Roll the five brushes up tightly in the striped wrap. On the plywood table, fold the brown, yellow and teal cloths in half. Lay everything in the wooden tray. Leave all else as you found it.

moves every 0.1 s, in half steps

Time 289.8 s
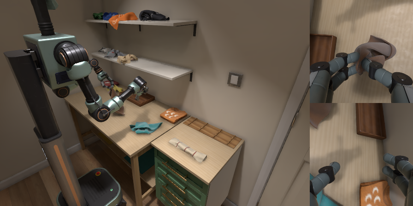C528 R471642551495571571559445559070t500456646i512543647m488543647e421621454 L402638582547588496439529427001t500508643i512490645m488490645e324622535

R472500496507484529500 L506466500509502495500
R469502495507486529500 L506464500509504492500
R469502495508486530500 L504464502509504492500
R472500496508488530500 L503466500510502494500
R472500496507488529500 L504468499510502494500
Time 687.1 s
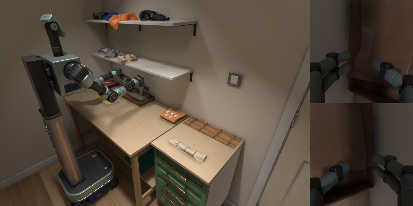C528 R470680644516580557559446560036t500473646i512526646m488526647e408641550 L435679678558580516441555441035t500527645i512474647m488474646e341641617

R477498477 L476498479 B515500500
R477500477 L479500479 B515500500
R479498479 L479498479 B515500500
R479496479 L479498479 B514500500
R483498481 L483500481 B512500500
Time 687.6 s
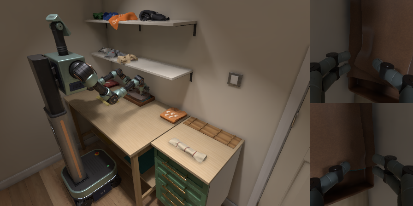C528 R470680644516580557559446559036t500473646i512526646m488526647e408647552 L435679679558580516441555441035t500527645i512474647m488474646e342646617

R485498484 L485498484 B511500500
R487496488 L485496486 B509500500
R489498491 L489498491 B506500500
R492498494 L493496493 B504500500
hold
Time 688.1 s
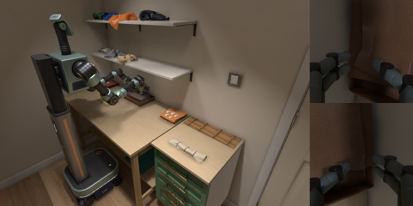C528 R470680644516580557559446560036t500473646i512526646m488526647e408649553 L435679679558580516441555441035t500527645i512474647m488474646e343648616

R497498497
hold
hold
hold
R500500500499500501500 L500500500499500501500
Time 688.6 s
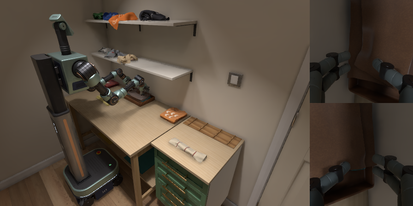C528 R470680644516580557559446560036t500473646i512526646m488526647e408649553 L435679679558580516441555441035t500527645i512474647m488474646e344648616

R500500500494500502500 L503500500497500505500
R500502503490502506500 L504504502494498511500
R502506506485502510500 L507506502491498516500
R504508507482502513500 L510508502489498518500
R505506506481502512500 L510508502488498519500i500499500m500499500
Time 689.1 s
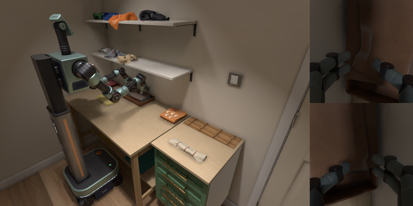C528 R471682645511587548564457564036t500473646i512526646m488526647e412644558 L437681679548587511436544437035t500527645i512474647m488474646e349643621

R502506506482502510500 L507508502488498519500
R502508506482502510500 L508506503489498518500
R502508506482502510500 L508508503489498518500
R501506504484502512500 L507506502489498518500
R501504501488502508500 L504504502492500512500
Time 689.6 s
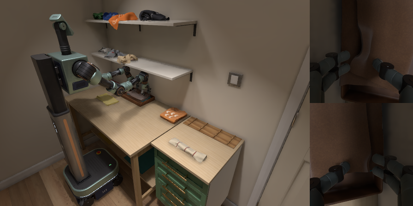C528 R472685647502595532568475569036t500473646i512526646m488526647e420634566 L439684680532595502431525432036t500527645i512474647m488474646e357632630

R500500500493500504500 L500500500495500507500
R499498499497500503500
L497496497
R497498497 L499498499500500500500
hold
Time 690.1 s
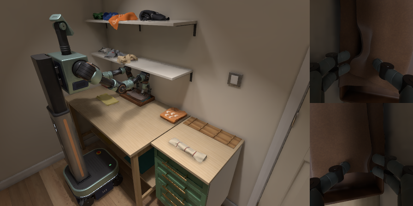C528 R472685647500596529569479569036t500473646i512526646m488526647e422631567 L439685680529596500431521431036t500527645i512474647m488474646e359629632

L499498499
hold
hold
hold
L499498496
hold
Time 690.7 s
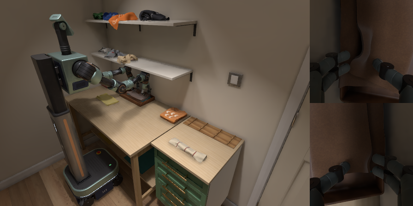C528 R472685647500596529569479569036t500473646i512526646m488526647e422631567 L440685680529596500431521431036t500527645i512474647m488474646e359629632

hold
hold
R499498499500500497500 L499500496
R500500500t500501500m500499500 L502500496503500500500
R501502501500502494500 L505502493506498500500
R505502503501502489500 L510502491507498499500
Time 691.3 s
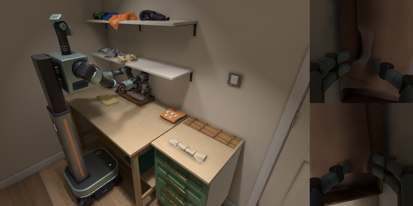C528 R473686647503596529569477569035t500473646i512526646m488525647e421632567 L441686679529596502431522431036t500527645i512474647m488474646e359629631

R504506502502502487500i500499500 L512506489509498498500
R503506500502502487500t500502500i500498500m500498500 L508508491509500498500
R500510500503502489500t500504499m500497499 L503510495509500498500t500497499i500503499m500502499
R499510499506500492500t500503500i500497500m500497500 L499510496507500496500t500497500i500503500m500503500
R499506499i500498500 L497508497t500498500i500502500m500501500
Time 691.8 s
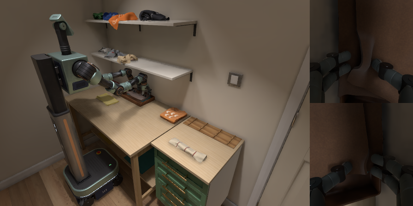C528 R474689648512594532567468567029t500477645i512523646m488522646e417635566 L443689678531595509432529433032t500525645i512476646m488475646e359632627

R497506497t500505499i500496499m500496499 L497504497t500496499i500503499m500504499
Rt500501500i500499500m500499500 L497502497499500501500t500501500i500500501m500499500
R497500497499500501500t500504499i500497499m500497499 L497500497497500503500t500498500i500502500m500502500
R497500497497500503500t500506498i500496499m500495499 L496498498497500503500t500495499i500504499m500504500
R497500497497500503500t500507498i500494499m500494499 L495500497497500503500t500492498i500506498m500506499
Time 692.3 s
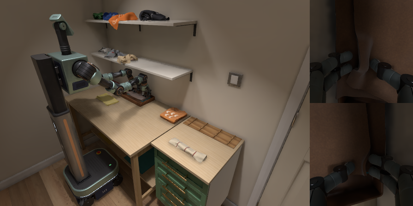C528 R473690648511594531567470567019t500482644i512519645m488518646e417635566 L442690678529595507431526432025t500521644i512479646m488478646e359631627

Rt500506498m500495499 Lt500493498i500506499m500506499
R497498497499500501500t500504499i500496499m500496499 L497498497499500501500t500495499i500505499m500505499
R497500497497500503500t500504499i500496499m500496499 L497498497t500496500i500504500
R497500497t500503500 L497498497i500503500m500503500
R496500498499500501500 L495500497499500501500t500497500i500503500m500503500
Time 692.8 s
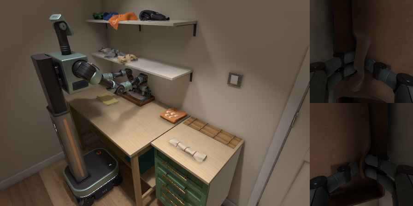C528 R473690647510595529568472568007t500489642i512513644m488512644e418634567 L442690677528596506431525432012t500514643i512485645m488484645e360630628

R496498498t500502500i500498500m500498500 Lt500497500i500503500m500504500
Rt500502500i500498500m500498500 Lt500497499i500503499
R497498497499500501500i500498500m500498500 L497498497t500497499i500503499m500504499
Rt500502500i500498500m500498500 Lt500497499i500503499
R497498497500500500500t500502500i500498500m500498500 Li500502500
